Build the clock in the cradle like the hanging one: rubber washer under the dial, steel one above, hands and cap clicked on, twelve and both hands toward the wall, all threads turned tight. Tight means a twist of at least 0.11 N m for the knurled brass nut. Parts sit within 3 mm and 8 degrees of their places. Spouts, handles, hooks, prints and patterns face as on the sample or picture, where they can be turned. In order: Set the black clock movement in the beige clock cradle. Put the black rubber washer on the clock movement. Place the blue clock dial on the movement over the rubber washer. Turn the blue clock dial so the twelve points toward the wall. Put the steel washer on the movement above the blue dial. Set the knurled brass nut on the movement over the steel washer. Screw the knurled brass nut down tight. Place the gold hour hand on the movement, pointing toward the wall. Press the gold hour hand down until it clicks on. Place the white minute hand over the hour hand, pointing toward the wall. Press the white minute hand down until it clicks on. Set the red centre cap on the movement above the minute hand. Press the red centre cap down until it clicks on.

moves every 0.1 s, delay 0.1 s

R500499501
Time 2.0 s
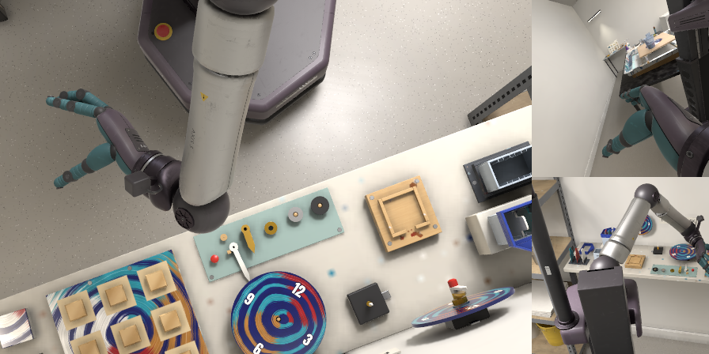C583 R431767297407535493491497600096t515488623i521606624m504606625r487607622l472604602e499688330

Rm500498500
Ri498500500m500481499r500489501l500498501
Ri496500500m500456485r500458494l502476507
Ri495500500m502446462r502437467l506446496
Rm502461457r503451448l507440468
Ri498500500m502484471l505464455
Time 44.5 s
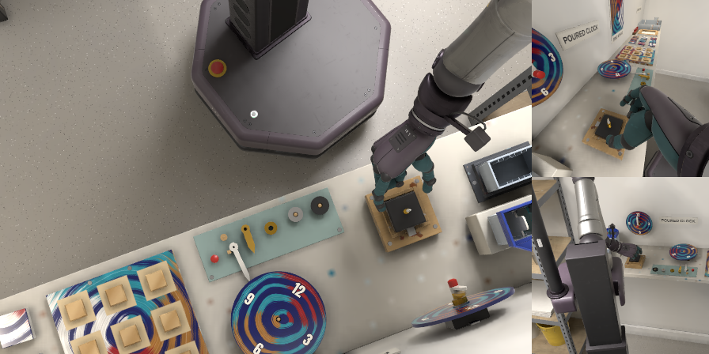C583 R561807281521581446408499461045t515506624i515587626m506543574r490541565l479539559e581680328

R484506494504495502500e476502480
R480507493505494502500e471502477
R477508493505492502500e465502475
R474509494506491501500e459502473
R472509494506490501500e452503473
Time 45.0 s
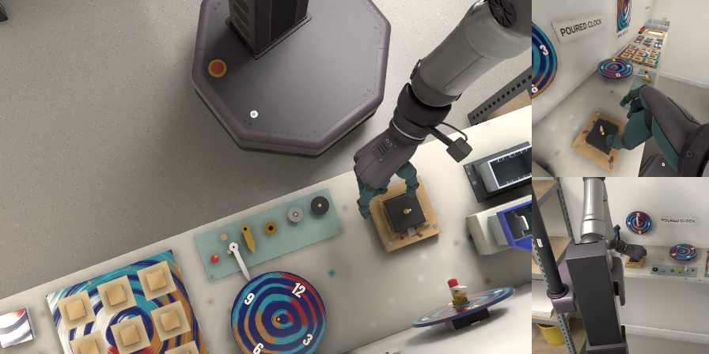C583 R553810279524585453412499453045t515506624i515587626m506543574r490541565l479539559e569681319

R471509495506489501500e446502474
R471509496505488500500e441503476
R470508498504488499500e437503479
R470507499504488498500e433503483
R471505501503487498500e431503487
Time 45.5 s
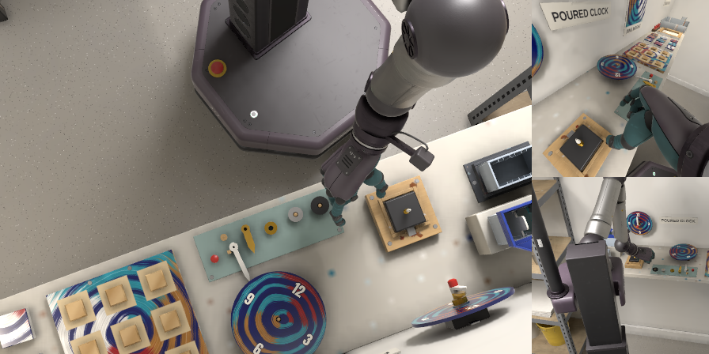C583 R542814278530588464420503440045t515506624i515587626m506543574r490541565l479539559e546682310

R473503502501487497500e429503492
R474500504500487497500e429503498
R476498504499488496500e430503504
R477496505498488496500e432503509
R479494506496489496500e436503512
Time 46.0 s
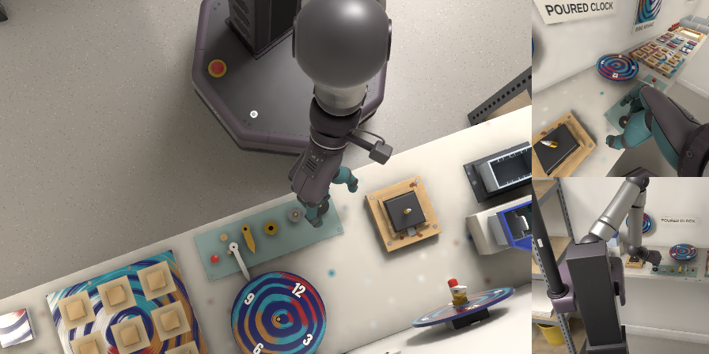C583 R532814279539587471432506427045t515506624i515587626m506543574r490541565l479539559e518683310

R481493506495490497500e442503514
R483492506495491497500e446503517
R485492506495492498500e452503518
R487491506495492498500e458502519
R489492505495494498500e466502517
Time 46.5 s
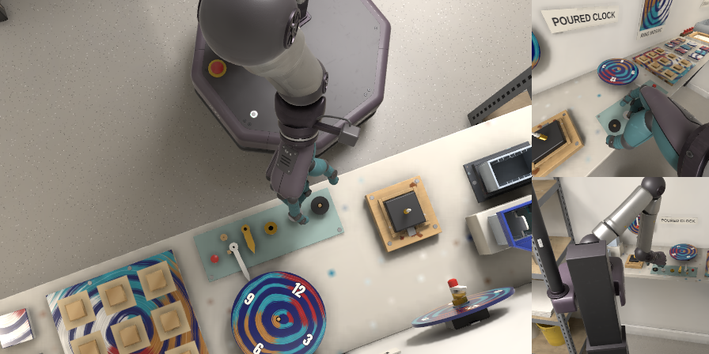C583 R526811281546584471442503419045t515506624i515587626m506543574r490541565l479539559e497684316

R491493504495495499500e473502514
R494494504496497499500e480502511
R496496503e486501507
hold
R499499501500499500500
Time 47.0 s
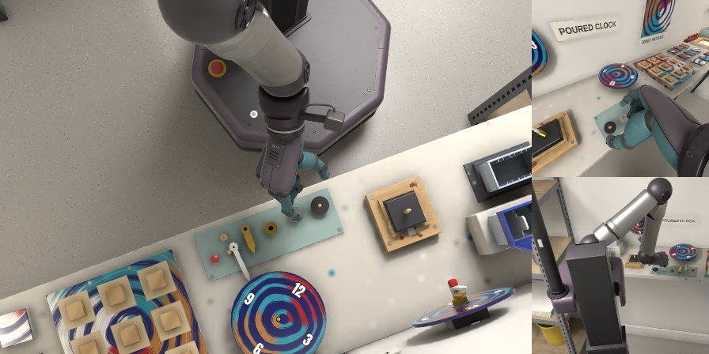C583 R523809282548582469446500416045t515506624i515587626m506543574r490541565l479539559e489684321

hold
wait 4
R501499501
R502499501
hold
hold
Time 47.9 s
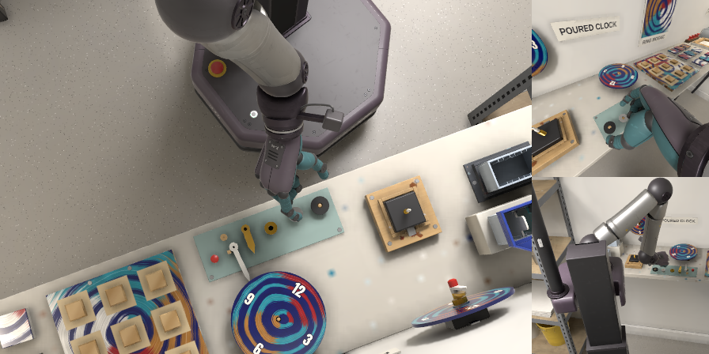C583 R523809282548582470446500416045t515506624i515587626m506543574r490541565l479539559e489684321

hold
R500503501t500504500i500496500
R500507501t500512500i500488500
R500514501
R500518501t500502500i500498500
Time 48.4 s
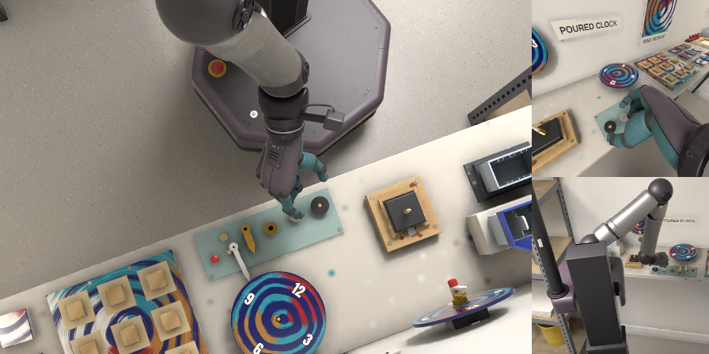C583 R523811282548582470447500416030t515515624i515577626m506543574r490541565l479539559e489686320

R500517501t500507499i500493499m500500498r500500499l500500499
R500513501t500502500i500498500m499500500r500499501l500499500
R500507501t500499500i500499500m500500501
R500504501t500500501i500501500m500500501r500500501
R500502501t500501500
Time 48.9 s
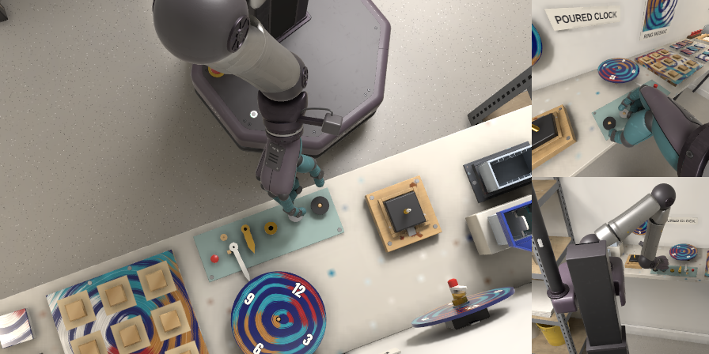C583 R523816282548582470446500416027t515517625i515575625m506543574r490540566l479539560e488692317

hold
hold
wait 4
R503504500
R506509498499500500500
R510516496
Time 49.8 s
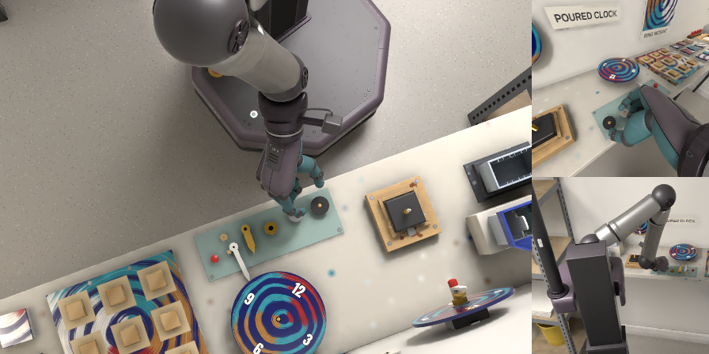C583 R524818282548582469447500416025t515519624i515575625m506543574r490540566l479539560e488693316

R512520494
R511519495
R509516496
hold
hold
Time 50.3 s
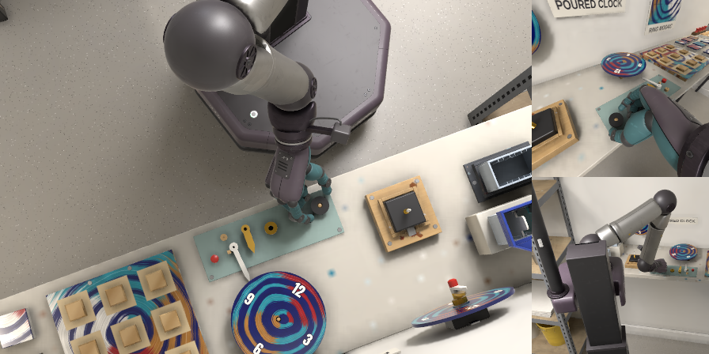C583 R528825280548582469447500415025t515519624i515575625m506543574r490540566l479539560e490701312

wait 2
Rt500505500i500496500
hold
Ri500496500
Rt500504500i500496500
R500500501t500504500i500496500
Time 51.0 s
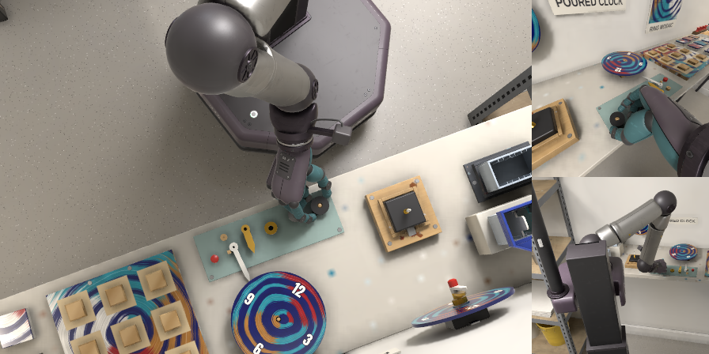C583 R528825280548582469446500416019t515524624i515571625m506543574r490540566l479539560e490702312

Rt500504500i500496500
Rt500501500i500499500
Rt500505499i500495499m500500499r500500499l500501499
Rt500509498i501490498m500500497r500500497l501500497
Rt500511497i501489497m500500497l501500497
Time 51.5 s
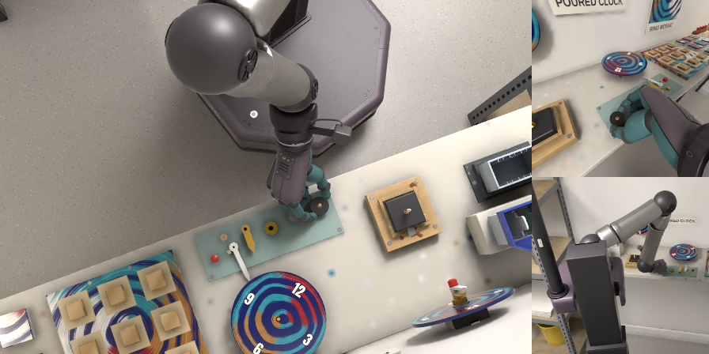C583 R528825280548582469446500416015t515526624i515568625m506543573r490540566l479539559e490702312

R500499501t501512497i502488497m500500497r500500497l501500497
R500496501i501489497m500500497r500500497l501500497
R500492501m500500497r500500497
R500486501m500500497r500500497l500500498
R501482501
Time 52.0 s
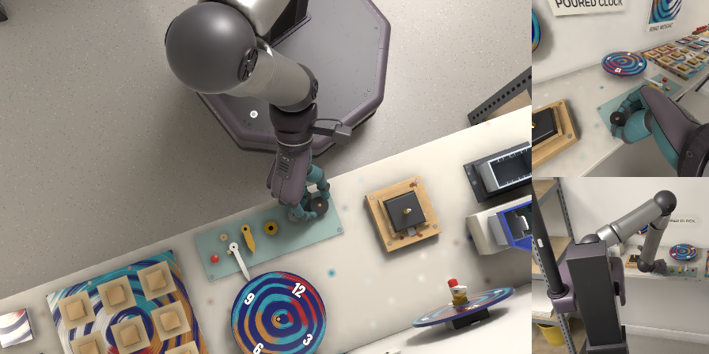C583 R528824280548582469446500416013t515527624i515567625m506543568r490540561l480539554e490700312

R501482501m500500497r500501497l500501498
R501483501
R500489501m500500497
Rm500501498r499501499l500501499
hold
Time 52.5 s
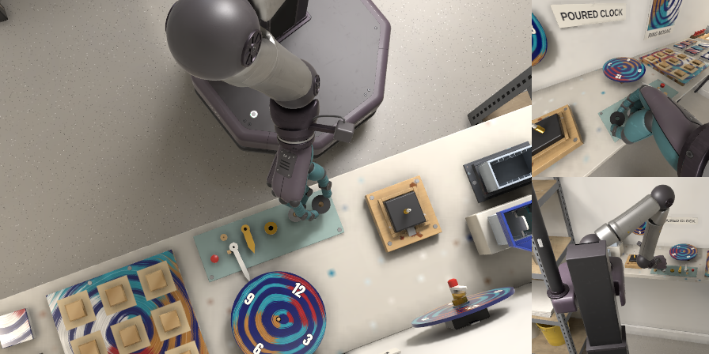C583 R528818280548582469446500416013t515527624i515567625m506543564r491541557l479540552e491694314

hold
Rm500501499r500501499l500501499
hold
R503497501
R507494501
R516486500
R527478499500501500500
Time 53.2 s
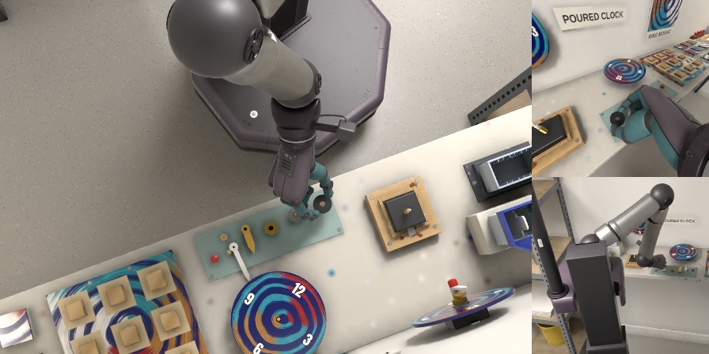C583 R530816279548582469446500416014t515527624i515567625m506545562r490542556l478542551e492692314

R540470499500502500500
R552465498500503500500
R561469498
R567478497500503500500
R564491497
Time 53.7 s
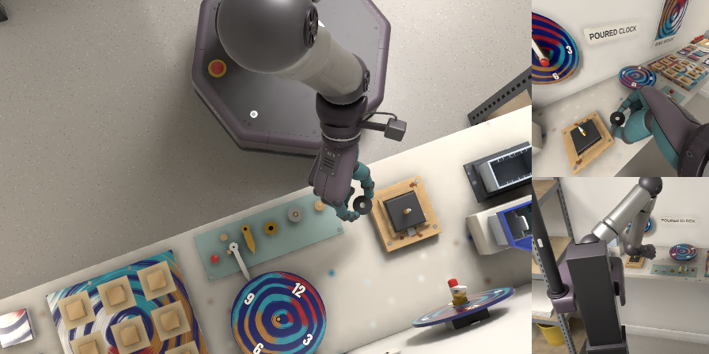C583 R549804278547582467444500417014t515527624i515567625m506545562r490542556l478542551e509682312

R553503498500502500500
R536512499e526519485
R519518501
R507518501
R502515501
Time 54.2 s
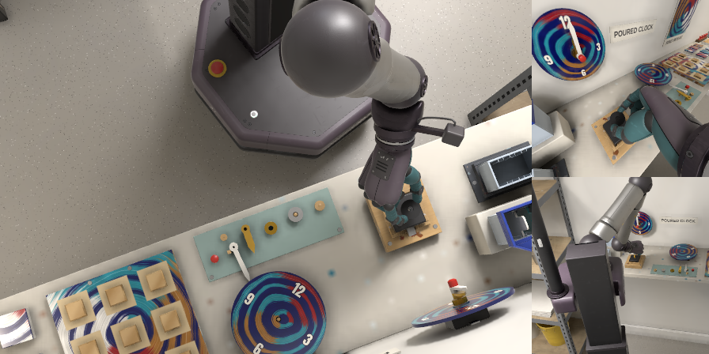C583 R564808277547582467442500418014t515527624i515567625m506545562r490542556l478542551e521688306

R500511501
R500507500
R499504501
R499502501
R499501501
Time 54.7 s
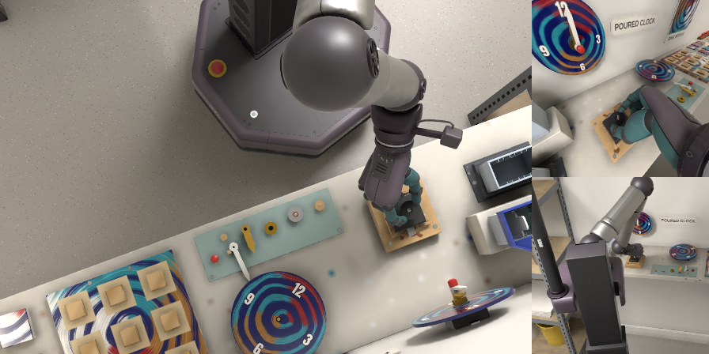C583 R564812277547582467442500418014t515527624i515567625m506545562r490542556l478542551e521692305

hold
hold
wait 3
R500501501
R499503501
R499506501
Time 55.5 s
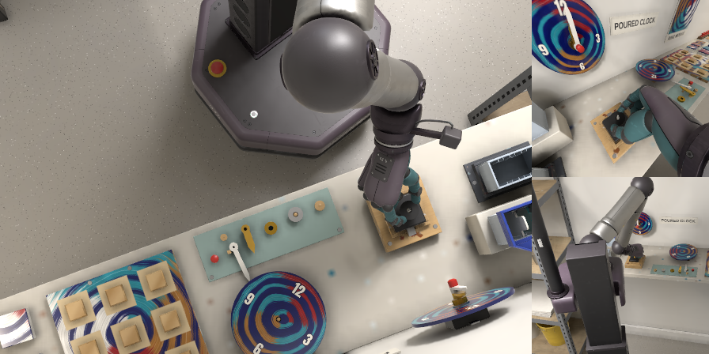C583 R564812277547582467442500418014t515527624i515567625m506545562r490542556l478542551e521692304

R499509501
R500510501
R500509501
hold
hold
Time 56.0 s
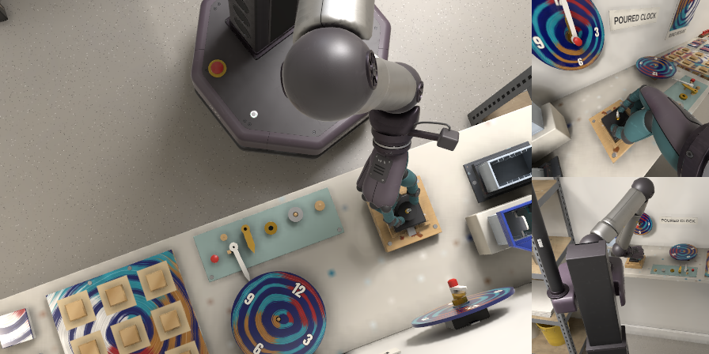C583 R564816277547582467442500418014t515527624i515567625m506545562r490542556l478542551e521696303

hold
R500500501
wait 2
Rt500506499i501494499
Rt500499500i500499500
Rt500498500i500502500
Rt500496500i500504500
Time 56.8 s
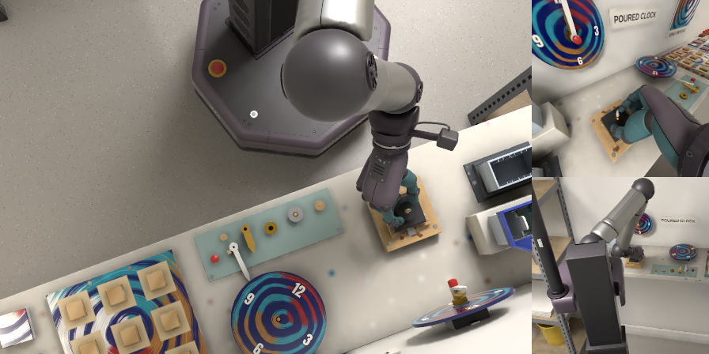C583 R564816277547582467442500418015t515527624i515568625m506545562r490542556l478542551e521696303

Rt500493500i500506500m500499503r500499502l500499501
Rt499492500i500507500m500499506r500497503l500498505
Rt499493500i500506500r500499506l500499504
Rt499495500i500505500m500500506r500500504l501498504
R499497502i500501500m500500506r500500503l501499504
